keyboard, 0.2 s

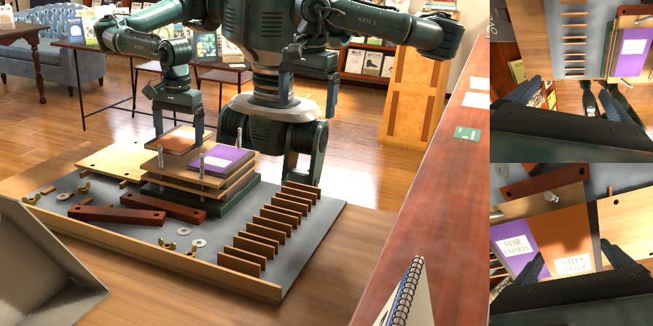R -154 459 1151, 0 100 0, -89 0 45, 104. L 138 339 1043, 0 100 0, -75 0 66, 110. Base. Camera 603, 1 42 91, 100 -2 0

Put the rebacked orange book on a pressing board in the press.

R> f9 x10
